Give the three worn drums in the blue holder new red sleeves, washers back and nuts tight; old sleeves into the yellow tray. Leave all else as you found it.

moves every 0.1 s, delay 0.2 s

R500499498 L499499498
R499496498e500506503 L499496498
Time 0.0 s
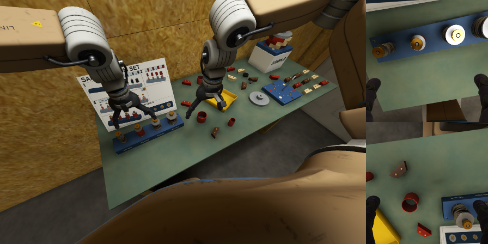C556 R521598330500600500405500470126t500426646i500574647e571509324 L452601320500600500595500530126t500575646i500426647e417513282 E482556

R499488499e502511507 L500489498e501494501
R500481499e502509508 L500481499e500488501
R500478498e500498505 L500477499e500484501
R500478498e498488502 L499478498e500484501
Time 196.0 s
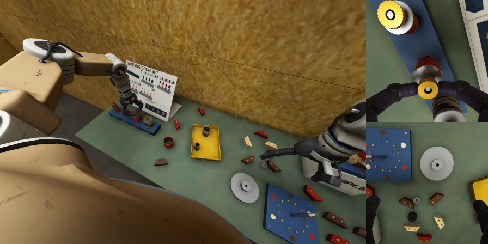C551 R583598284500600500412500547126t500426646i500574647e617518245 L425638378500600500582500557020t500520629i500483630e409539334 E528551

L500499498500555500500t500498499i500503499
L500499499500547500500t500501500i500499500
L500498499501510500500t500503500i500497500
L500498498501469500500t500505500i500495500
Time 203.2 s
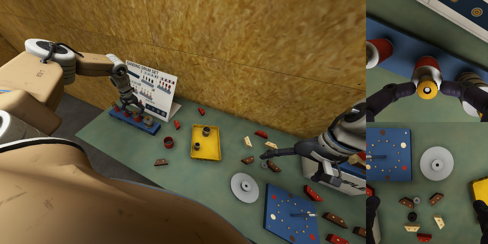C551 R583598284500600500412500547126t500426646i500574647e617518245 L425639378500600500600500510031t500525630i500477631e410539334 E528551

L501498498500445500500
L501498498500444500500
L500498498500445500500
L500498498500445500500
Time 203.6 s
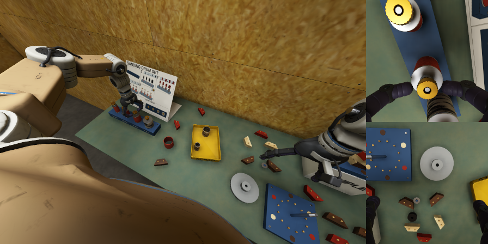C551 R583598284500600500412500547126t500426646i500574647e617518245 L426639378500600500559500581035t500526630i500475631e409543333 E528551

L501498498500445500500
L501498498500445500500
L501498498500444500500
L500499497500443500500
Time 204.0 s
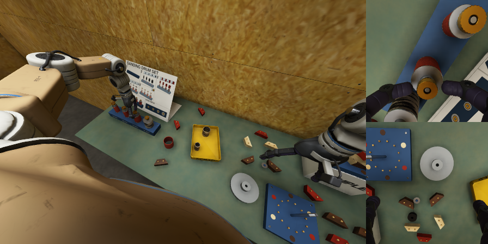C551 R583598284500600500412500547126t500426646i500574647e617518245 L426638378501600500482500598035t500526630i500475631e408545333 E528551

L500499498500445500500
L501498498500444500500e505502503
L501498498500444500500
L501497498500445500500
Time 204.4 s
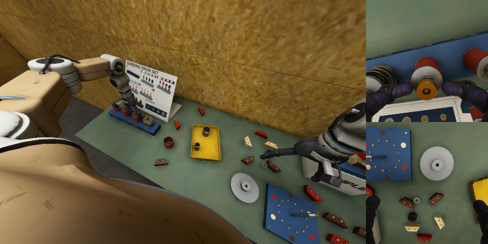C551 R583598284500600500412500547126t500426646i500574647e617518245 L425639378500600500414500552035t500526630i500475631e407548332 E528551

L500498498500445500500
L501499498500445500500
L501498498500444500500
L500498498500445500500
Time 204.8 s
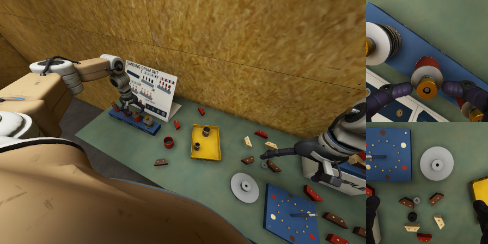C551 R583598284500600500412500547126t500426646i500574647e617518245 L425638378500600500402500483035t500526630i500475631e408549332 E528551

L500498497500444500500e504501502
L501498498500444500500
L501498498501445500500e502499501
L501498498501445500500
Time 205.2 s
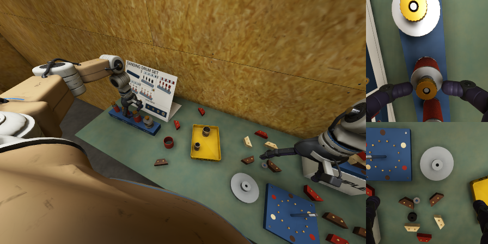C551 R583598284500600500412500547126t500426646i500574647e617518245 L426639378500600500455500411035t500526630i500475631e408551332 E528551

L500497498500444500500t500493500i500505500e504500501
L500498497500443500500
L501498498500454500500i500505500
L501499498500476500500i500505500
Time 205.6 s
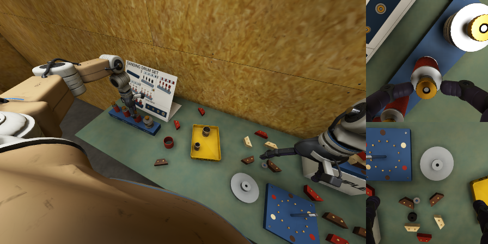C551 R583598284500600500412500547126t500426646i500574647e617518245 L426638378500600500535500406029t500522630i500477631e408551332 E528551

Lt500504500i500501500
Lt500501499i500504498
Lt500498498i500508496
Lt500495497i500510494
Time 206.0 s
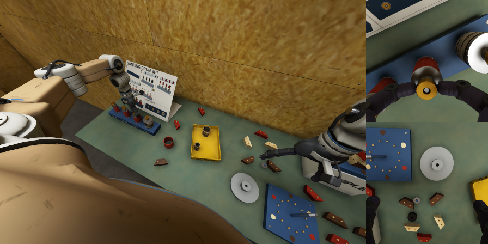C551 R583598284500600500412500547126t500426646i500574647e617518245 L426639378500600500563500422025t500522630i500480631e409552332 E528551

Li500509496
L501497497500504500500t500494498i500510496
L501497497500523500500
L500497497501544500500
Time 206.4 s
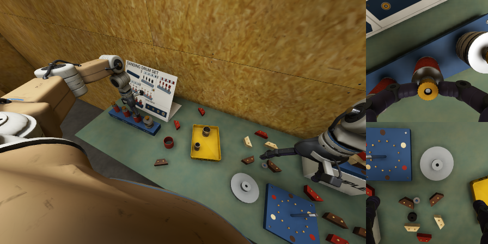C551 R583598284500600500412500547126t500426646i500574647e617518245 L426639378500600500563500422021t500521629i500483629e409552331 E528551

L500498497501554500500
L500498497500555500500
L500498498500556500500e504491504
L500498498500555500500
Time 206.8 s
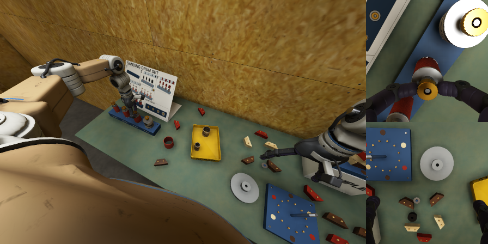C551 R583598284500600500412500547126t500426646i500574647e617518245 L426639378500600500503500400021t500520629i500482630e408551331 E528551

L500498498500555500500
L500498498500555500500
L500498498500556500500
L500498498500556500500
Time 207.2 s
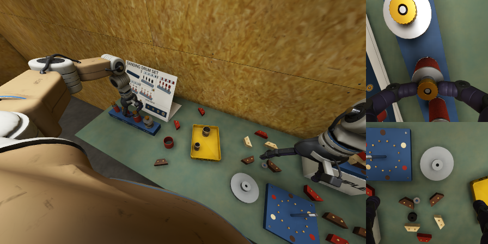C551 R583598284500600500412500547126t500426646i500574647e617518245 L426639378500600500429500429021t500520629i500482630e408548332 E528551

L501498498500556500500
L501498498500556500500
L500498498500556500500
L500498498501556500500
